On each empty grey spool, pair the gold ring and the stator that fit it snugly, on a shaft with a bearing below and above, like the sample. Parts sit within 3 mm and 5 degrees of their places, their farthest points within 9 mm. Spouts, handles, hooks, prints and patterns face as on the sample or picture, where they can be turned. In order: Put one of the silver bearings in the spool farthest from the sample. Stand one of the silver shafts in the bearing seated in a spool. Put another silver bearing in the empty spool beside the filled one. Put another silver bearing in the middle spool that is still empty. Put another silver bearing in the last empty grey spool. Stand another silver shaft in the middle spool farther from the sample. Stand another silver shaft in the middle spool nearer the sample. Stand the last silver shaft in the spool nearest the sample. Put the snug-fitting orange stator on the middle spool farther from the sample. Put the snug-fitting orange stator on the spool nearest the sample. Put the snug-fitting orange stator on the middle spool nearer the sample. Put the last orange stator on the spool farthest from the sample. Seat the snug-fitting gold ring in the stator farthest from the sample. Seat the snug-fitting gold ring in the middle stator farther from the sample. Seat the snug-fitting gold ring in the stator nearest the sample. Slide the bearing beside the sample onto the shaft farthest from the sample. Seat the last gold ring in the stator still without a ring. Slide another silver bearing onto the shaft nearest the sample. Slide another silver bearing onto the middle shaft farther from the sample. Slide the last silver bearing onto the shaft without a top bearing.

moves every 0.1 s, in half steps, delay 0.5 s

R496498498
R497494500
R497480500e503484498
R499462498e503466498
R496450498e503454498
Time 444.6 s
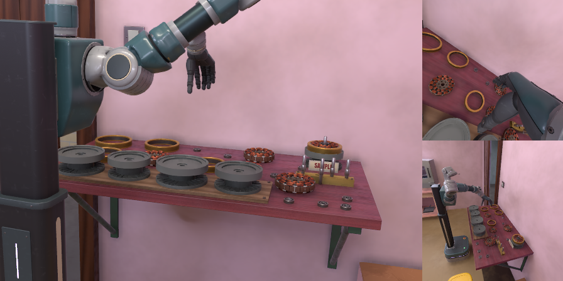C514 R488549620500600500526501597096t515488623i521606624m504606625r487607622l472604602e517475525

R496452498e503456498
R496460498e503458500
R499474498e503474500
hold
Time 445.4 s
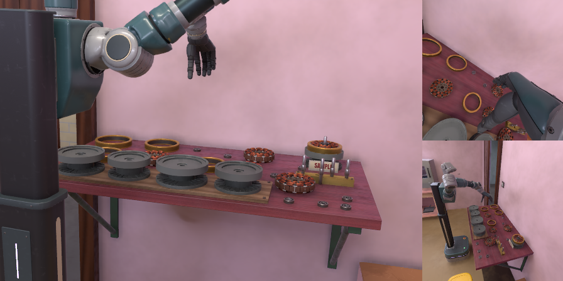C514 R488537620500600500526501597096t515488623i521606624m504606625r487607622l472604602e517463525

hold
Ri501500500r500492501l500499501
Ri502500500m501500500r500462496l502480507
Rm502500500r502437471l505448498
Ri502500500m502500500r502446450l507437471
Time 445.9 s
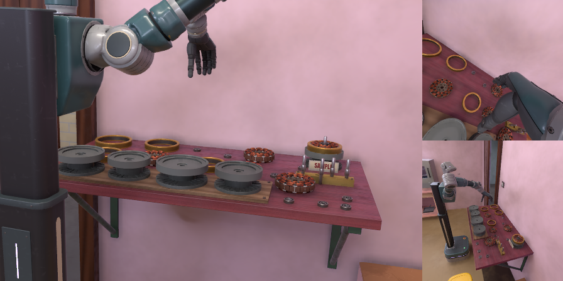C514 R488537620500600499526501597096t515488623i521606624m504606625r487607622l472604602e517463525

Rr502473451l505458452
Rr501495472
Rl500500482
hold
Rr500500499l501500498
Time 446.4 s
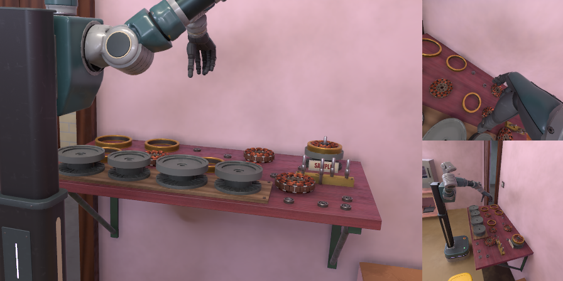C514 R488537620500600499526501597096t515488623i523605624m506606625r489545595l477553600e517463525

R505498496502502499500
R520494493502506499500
R536490488504510499500
R551488484504514499500
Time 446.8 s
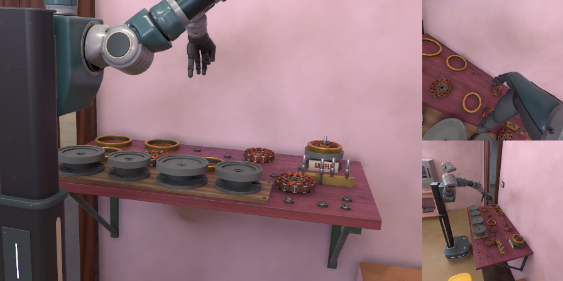C514 R488537620500600499526501597096t515488623i524605624m506606625r490540567l478538561e517463525

R563490477506516501500
R571490474506518501500
R576496468506520501500e531562441
R576504465507522502500e532574443
R571516464504522505500e533586447
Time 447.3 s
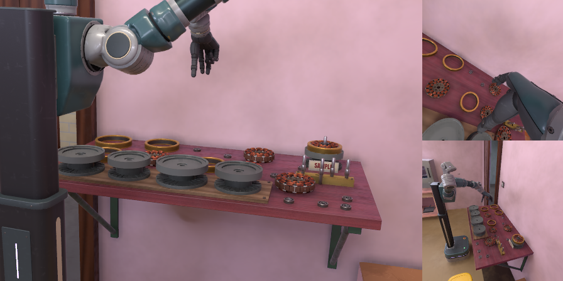C514 R493536619500600502530499595096t515488623i524605624m506606625r490540567l479539560e519466520

R563526467503520508500e530594457
R551536474502516509500e529604465
R535544483500512510500e527610482
R516552495497508510500e524614499
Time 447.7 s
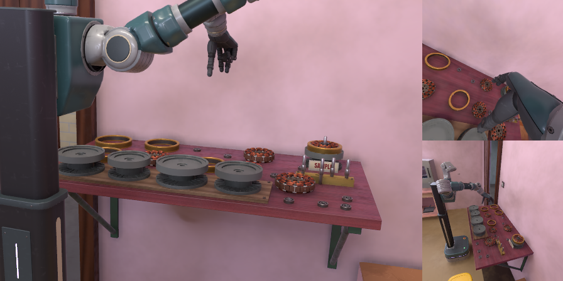C514 R509535613499600506543495590096t515488623i524605624m506606625r490540567l479539560e525478508

R497556510497504510500e521616521
R480554523497498510500e516614538
R462548536496492508500e510600556
R448538547495488504500e505584569
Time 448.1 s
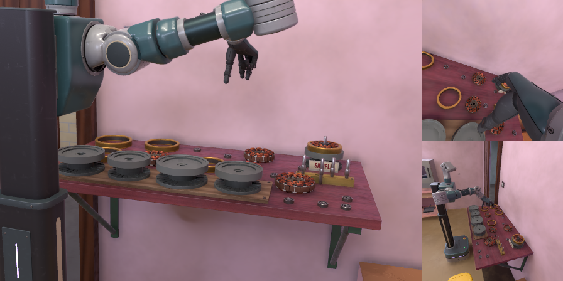C514 R521540608494599509554496584096t515488623i524605624m506606625r490540567l479539560e531498501

R436528554496486501500e500568580
R427520556496484498500e496556584
R423510554498480494500e489544588
R423500551498480491500e486532588
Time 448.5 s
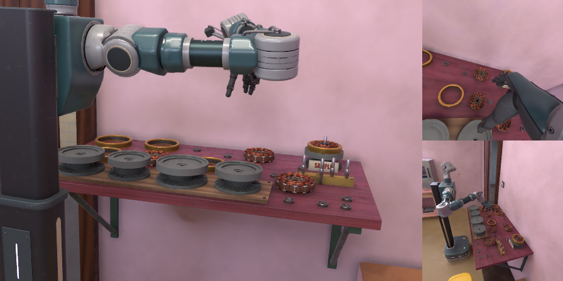C514 R520552610486599507555502583096t515488623i524605624m506606625r490540567l479539560e534522509

R426494548497482490500e485516586
R431488542499484488500e485506576
R437486536499484488500e484502568
R448486527500486490500e485500554
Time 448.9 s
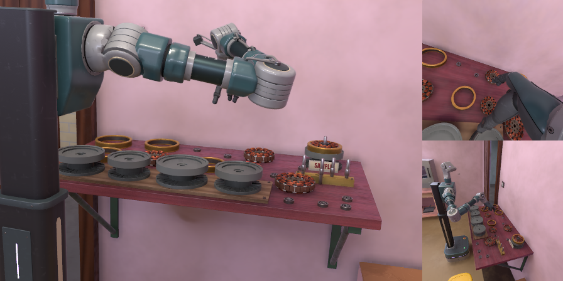C514 R507557621486599503546504589096t515488623i524605624m506606625r490540567l479539560e533534527

R459486521501490492500e489496541
R470488513502492493500
R480492507501496494500
hold
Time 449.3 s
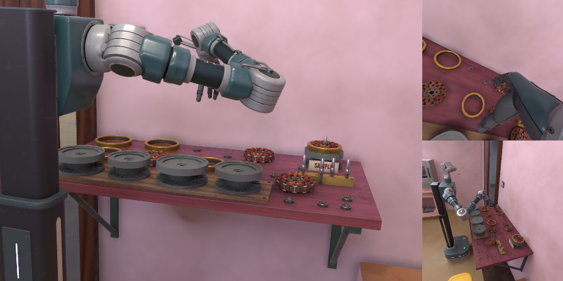C514 R493556631493600500534503594096t515488623i524605624m506606625r490540567l479539560e530537544

hold
hold
hold
R496498498
